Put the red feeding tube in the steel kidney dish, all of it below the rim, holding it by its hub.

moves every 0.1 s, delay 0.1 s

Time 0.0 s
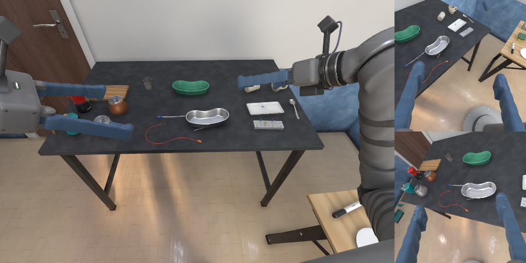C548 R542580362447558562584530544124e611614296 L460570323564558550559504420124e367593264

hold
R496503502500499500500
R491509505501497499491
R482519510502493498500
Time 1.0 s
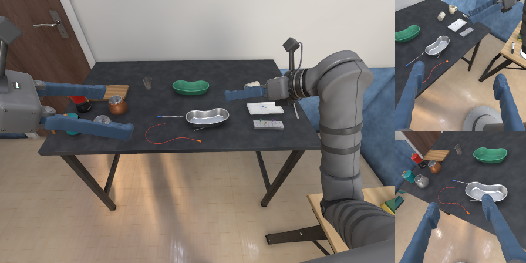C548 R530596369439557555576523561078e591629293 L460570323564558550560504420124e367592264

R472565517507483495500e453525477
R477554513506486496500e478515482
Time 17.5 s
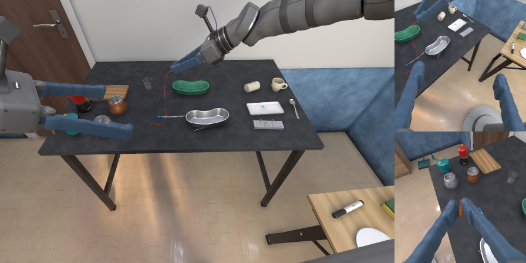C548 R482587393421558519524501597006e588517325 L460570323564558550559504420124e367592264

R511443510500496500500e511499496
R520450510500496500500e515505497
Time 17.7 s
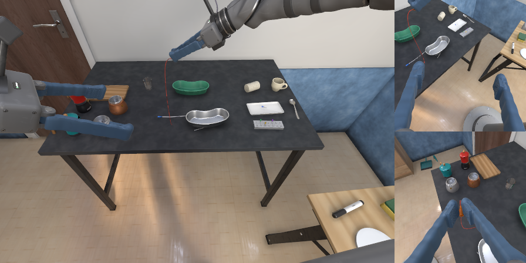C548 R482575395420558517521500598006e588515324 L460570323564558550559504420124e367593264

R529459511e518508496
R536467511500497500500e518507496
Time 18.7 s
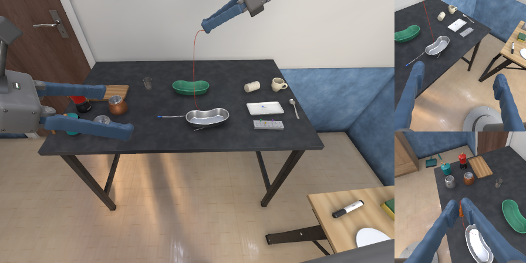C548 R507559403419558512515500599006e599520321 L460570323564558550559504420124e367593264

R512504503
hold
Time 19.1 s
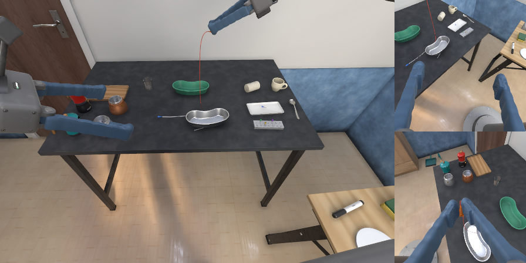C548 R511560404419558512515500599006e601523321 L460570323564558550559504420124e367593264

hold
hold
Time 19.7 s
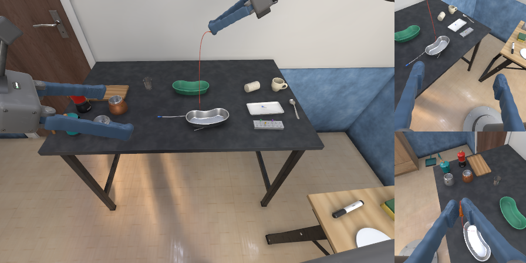C548 R511560404419558512515500599006e602523321 L460570323564558550559504420124e367593264

hold
hold
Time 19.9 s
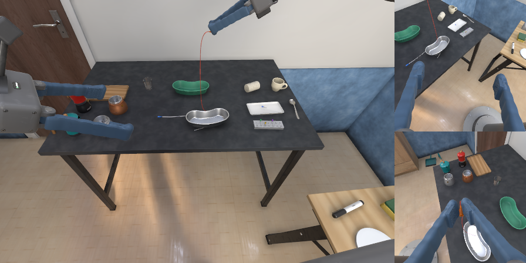C548 R511560404419558512515500599006e602523321 L460570323564558550559504420124e367593264

hold
hold
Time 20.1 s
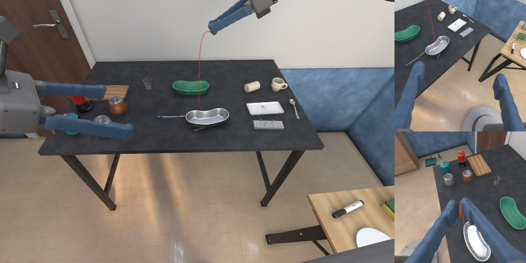C548 R511560404419558512515500599006e602523321 L460570323564558550559504420124e367593264

hold
hold
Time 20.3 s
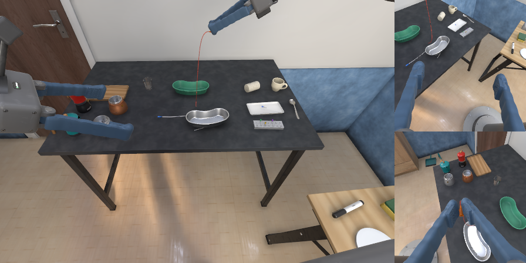C548 R511560404419558512515500599006e602523321 L460570323564558550559504420124e367593264

hold
hold
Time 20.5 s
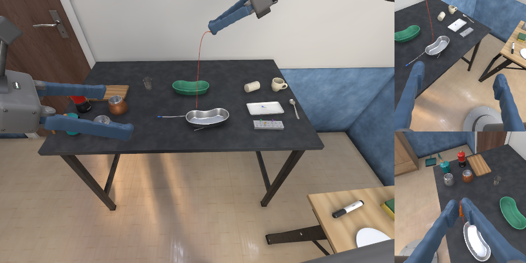C548 R511560404419558512515500599006e602523321 L460570323564558550559504420124e367593264

hold
hold
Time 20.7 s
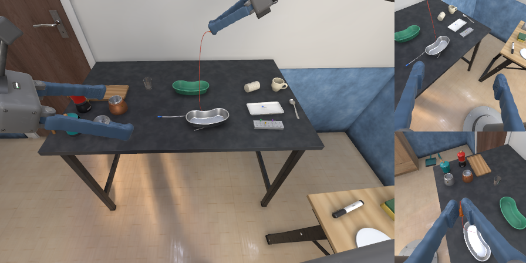C548 R511560404419558512515500599006e602523321 L460570323564558550559504420124e367593264

hold
hold
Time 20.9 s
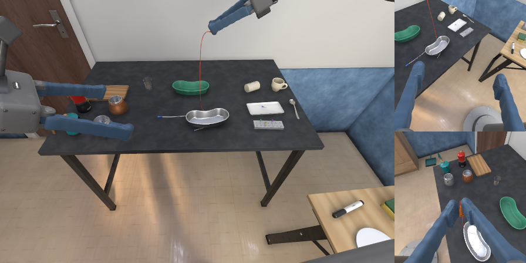C548 R511560404419558512515500599006e602523321 L460570323564558550559504420124e367593264

hold
hold
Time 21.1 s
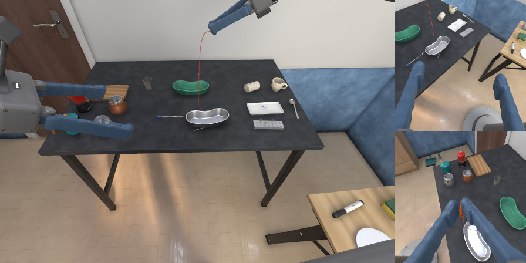C548 R511560404419558512515500599006e602523321 L460570323564558550559504420124e367593264

hold
hold
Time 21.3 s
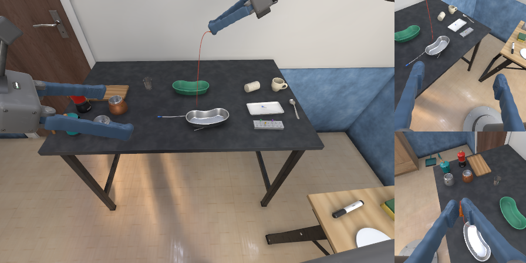C548 R511560404419558512515500599006e602523321 L460570323564558550559504420124e367593264

hold
hold
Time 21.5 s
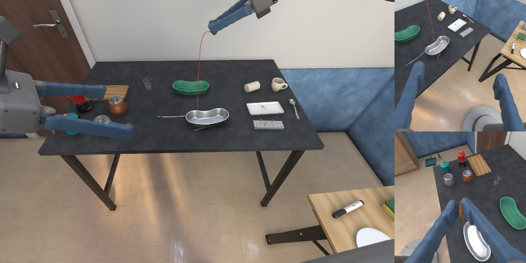C548 R511560404419558512515500599006e602523321 L460570323564558550559504420124e367593264

hold
hold
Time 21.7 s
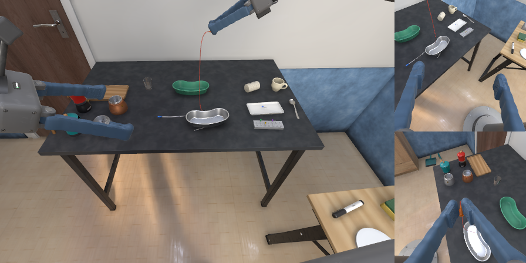C548 R511560404419558512515500599006e602523321 L460570323564558550559504420124e367593264

hold
hold
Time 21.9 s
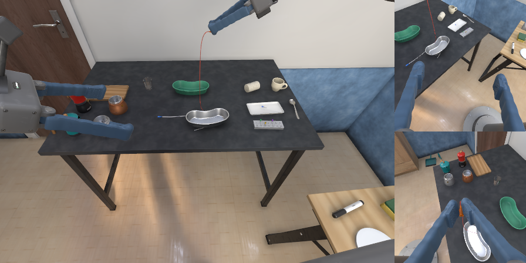C548 R511560404419558512515500599006e602523321 L460570323564558550559504420124e367593264

hold
hold
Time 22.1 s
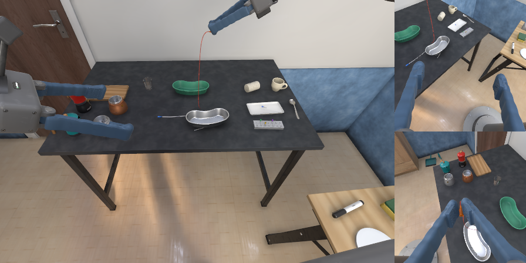C548 R511560404419558512515500599006e602523321 L460570323564558550559504420124e367593264

hold
hold
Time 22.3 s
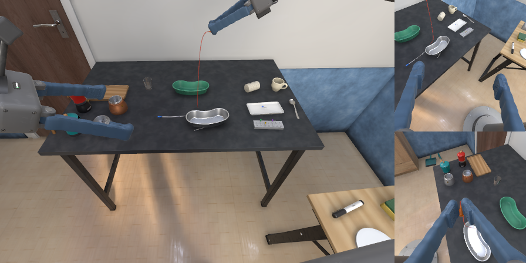C548 R511560404419558512515500599006e602523321 L460570323564558550559504420124e367593264

hold
hold
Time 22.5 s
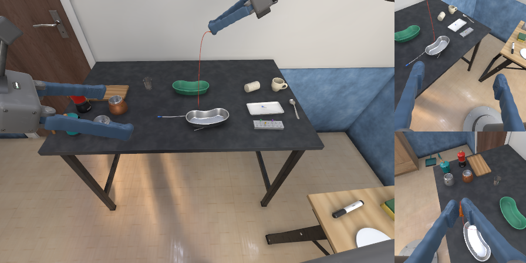C548 R511560404419558512515500599006e602523321 L460570323564558550559504420124e367593264

hold
hold
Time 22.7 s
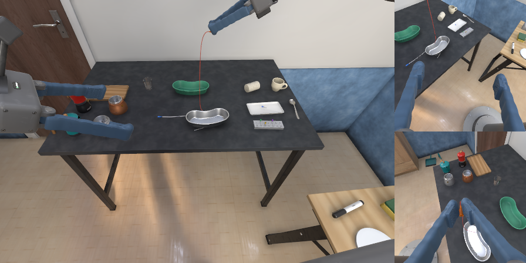C548 R511560404419558512515500599006e602523321 L460570323564558550559504420124e367593264

hold
hold
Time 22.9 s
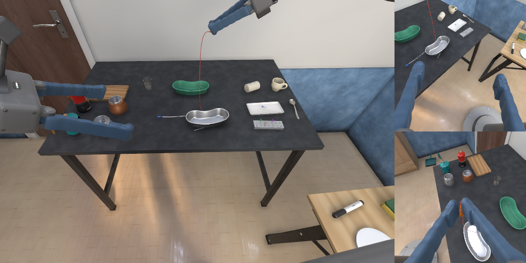C548 R511560404419558512515500599006e602523321 L460570323564558550559504420124e367593264

hold
hold
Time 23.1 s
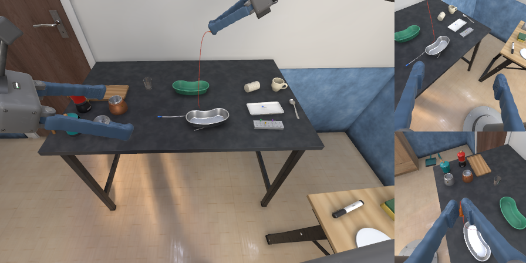C548 R511560404419558512515500599006e602523321 L460570323564558550559504420124e367593264

hold
hold
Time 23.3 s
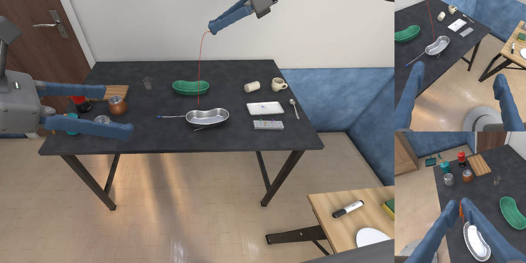C548 R511560404419558512515500599006e602523321 L460570323564558550559504420124e367593264

hold
hold
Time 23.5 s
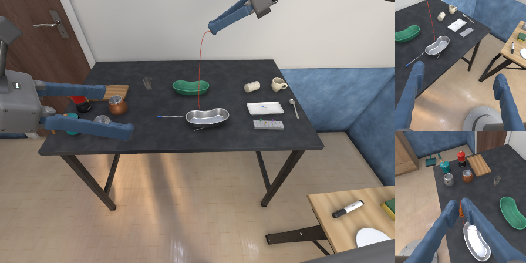C548 R511560404419558512515500599006e602523321 L460570323564558550559504420124e367593264

hold
R503507503
R508515506
R519527515
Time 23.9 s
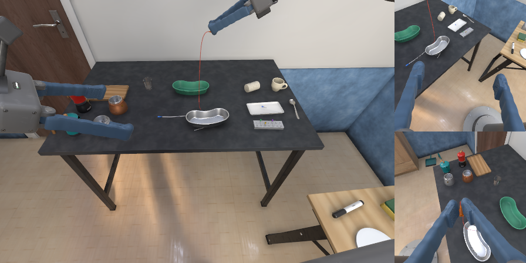C548 R511560404419558512515500599006e602523321 L460570323564558550559504420124e367593264

R530536524
R535543530
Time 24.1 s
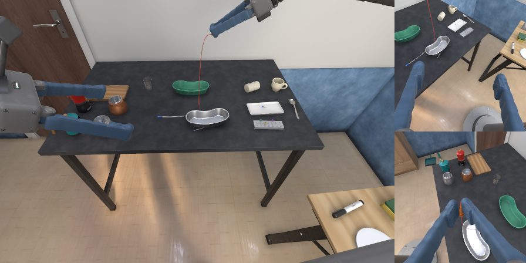C548 R513563405419558512515500599006e602525322 L460570323564558550559504420124e367593264

R533548531
R523550525
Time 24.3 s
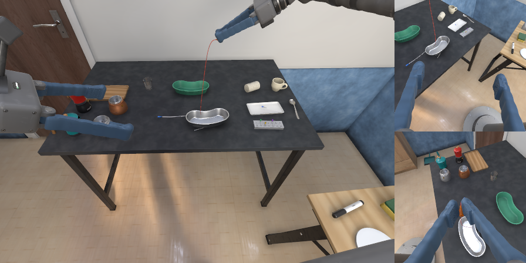C548 R519570410419558512515500599006e601529324 L460570323564558550560504420124e367593264

R512551519
R502551511e492525510
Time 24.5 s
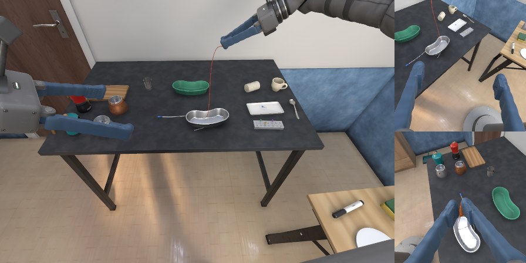C548 R523577414419558512515501599006e600535326 L460570323564558550560504420124e367592264

R497551505
R492551499500501499500
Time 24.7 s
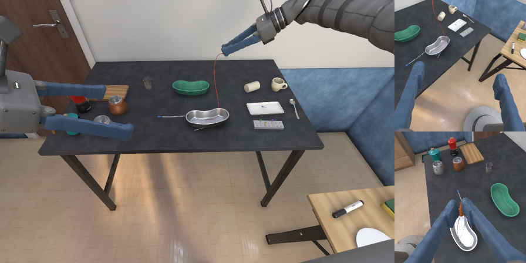C548 R524585416419558512515501599006e598539328 L460570323564558550560504420124e367592264

R490551495500500497500
R488551493500500496500
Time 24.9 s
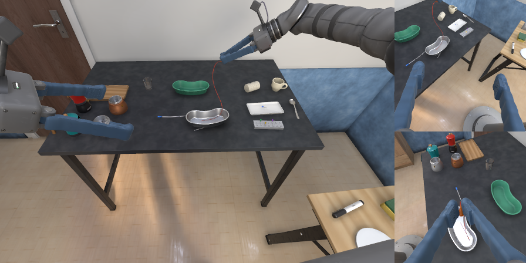C548 R523593417419558512515500599006e597543329 L460570323564558550560504420124e367592264

R487551492500500495500
R486551490499500495500
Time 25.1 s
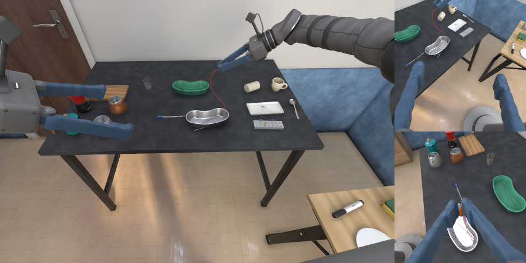C548 R521601416420559512515500599006e597546330 L460570323564558550559504420124e367593264

R485552486499500495500e496512503
R483551482499500494500
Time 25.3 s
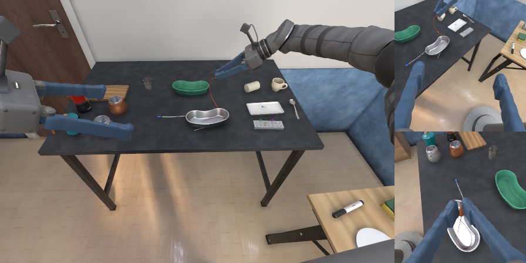C548 R519609414422561512515500599006e597548330 L460570323564558550559504420124e367593264

R481552479499501494500
R481551478499501494500
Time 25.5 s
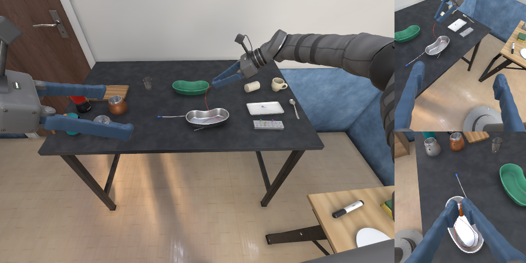C548 R518615413423563511515500599006e596550331 L460570323564558550559504420124e367593264

R484552480499500494500
R488551485499500495500
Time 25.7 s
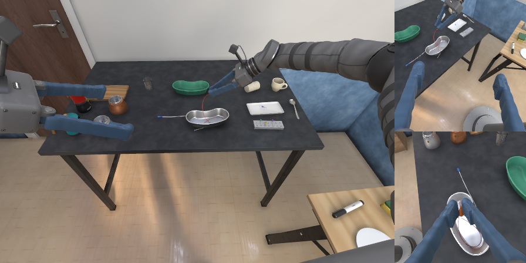C548 R514625409426566511515500599006e596552331 L460570323564558550559504420124e367593264

R493551492500500496500
R497550499500500497500
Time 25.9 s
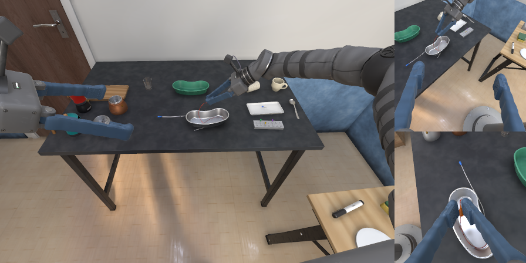C548 R512633406428568511515500599006e595554331 L460570323564558550559504420124e367593264

R500547505500500498500
R502543508
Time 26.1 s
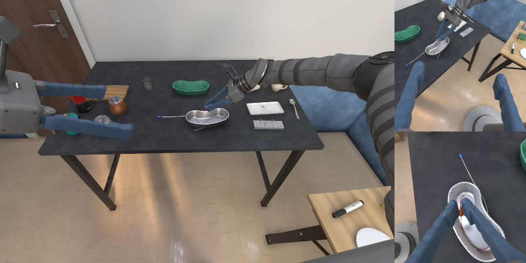C548 R511641405429570510515500599006e593558332 L460570323564558550559504420124e367593264

R502539509
R502533509
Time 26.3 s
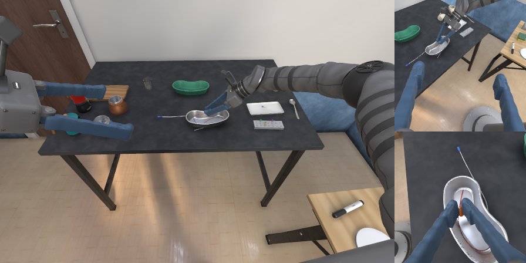C548 R511648406430570510515500599006e590564333 L460570323564558550560504420124e367592264

R502529509
R501524508
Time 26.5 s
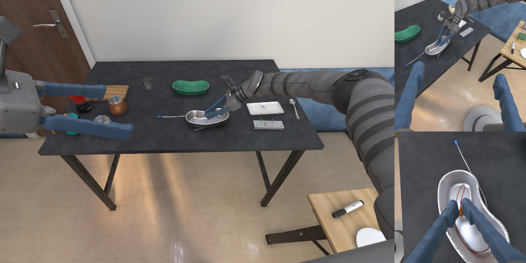C548 R511653408430570510515501599006e587568333 L460570323564558550560504420124e367592264

R501520507
R500514505
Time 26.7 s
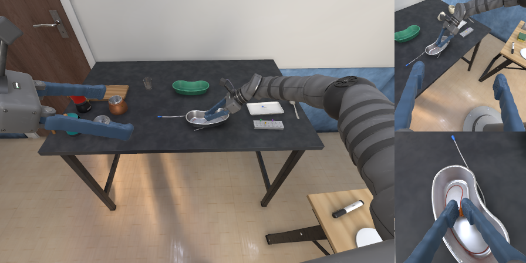C548 R512657409430570510515501599006e584572334 L460570323564558550560504420124e367592264

R500508503
hold
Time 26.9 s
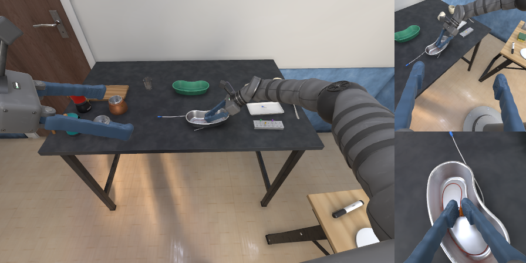C548 R512660410430570510515500599006e582575334 L460570323564558550560504420124e367592264

hold
hold
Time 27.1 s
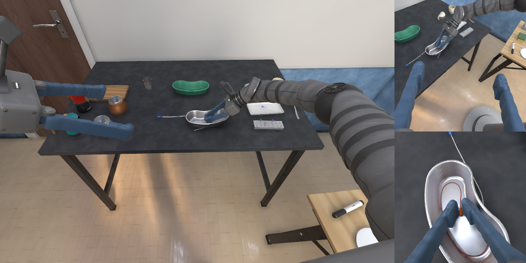C548 R512661410430570510515500599006e582576334 L460570323564558550560504420124e367592264

R500500500500500500509
hold
hold
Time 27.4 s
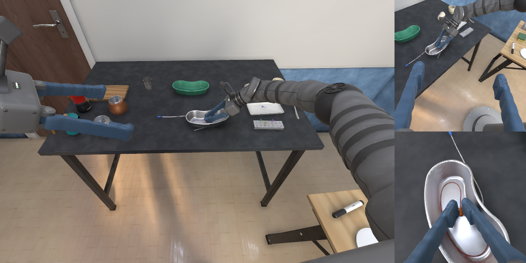C548 R511661410430570510515500599006e582576334 L460570323564558550559504420124e367593264

hold
R500499500
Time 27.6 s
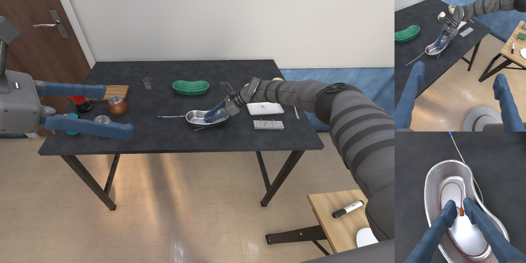C548 R512661410430570510515500599015e582576334 L460570323564558550559504420124e367593264

R501492500
R503483500e508483501
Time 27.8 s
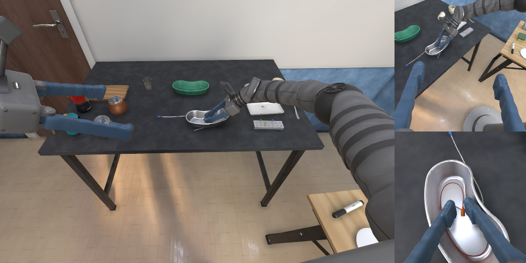C548 R512661410430570510515500599015e582576334 L460570323564558550559504420124e367593264

R506470499
R509459499500500500535
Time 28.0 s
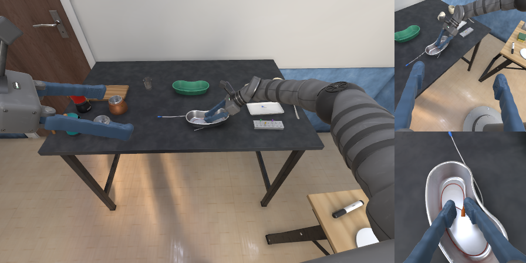C548 R512659410430570510515500599015e583574334 L460570323564558550559504420124e367593264

R514450497
R520444497
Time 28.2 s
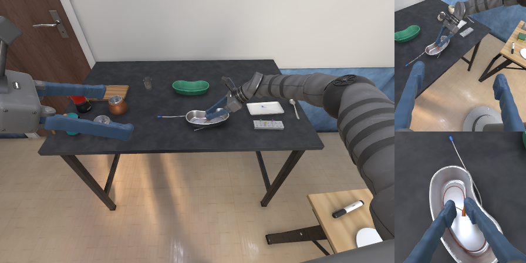C548 R513656410430570511515500599015e585569334 L460570323564558550559504420124e367593264

R525441496
R529441495
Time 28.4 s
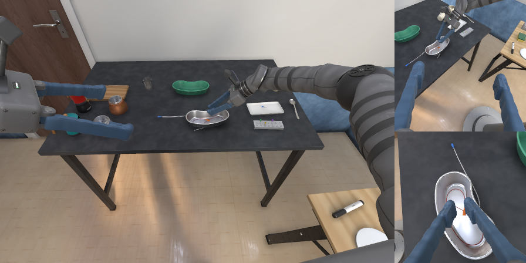C548 R516645410430570511515500599017e590563333 L460570323564558550559504420124e367593264

R529445495e527462487
R528452495
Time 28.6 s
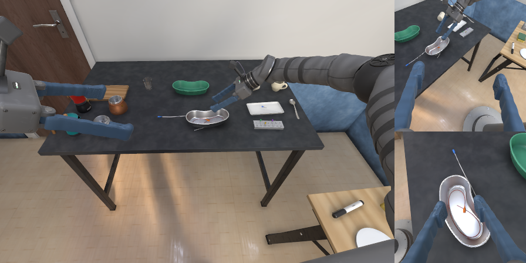C548 R520636409430570511516500599050e595557331 L460570323564558550559504420124e367593264

R523462496
R517473497e515489491
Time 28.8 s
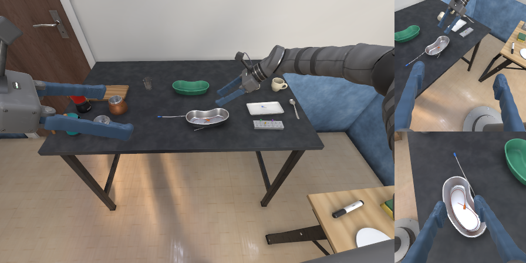C548 R524628408430570511516500599050e599551329 L460570323564558550559504420124e367593264

R511484498e510497494
hold
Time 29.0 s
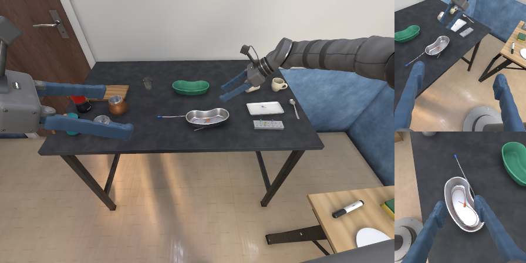C548 R528623408430570511515500599050e602548328 L460570323564558550559504420124e367593264

hold
hold
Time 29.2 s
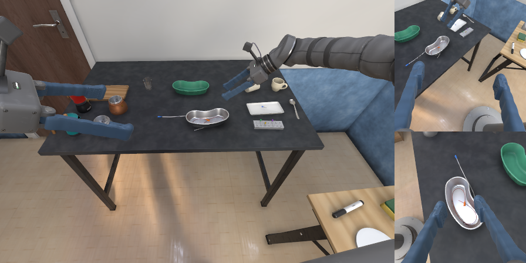C548 R529621408430570511515500599050e603548327 L460570323564558550559504420124e367593264

hold
hold
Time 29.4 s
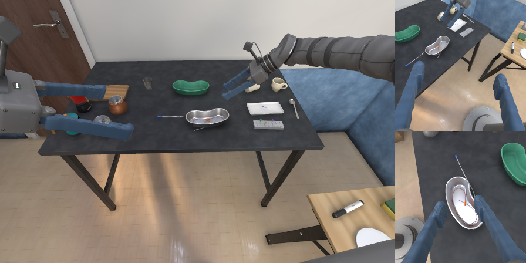C548 R529621408430570511515500599050e604548327 L460570323564558550559504420124e367593264

hold
hold
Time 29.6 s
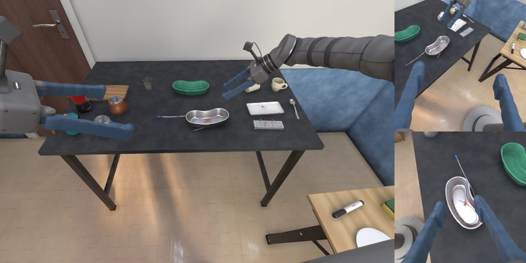C548 R529621408430570510515500599050e603548327 L460570323564558550559504420124e367593264

hold
hold
